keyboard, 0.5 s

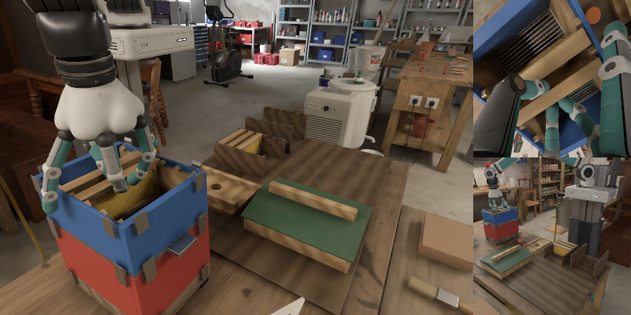R -172 227 364, 1 99 11, 85 5 -53, 20, tips 0 -20 146, 94 -31 144, 10 14 146, -10 14 147, -89 -29 145. Base. Camera 467, 0 47 88, 100 -1 0

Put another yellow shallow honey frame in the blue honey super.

> d4 r30 w5 z17 thumb 0 -9 1 index 11 -4 -8 middle 5 6 0 ring -5 6 0 little -17 -6 -10
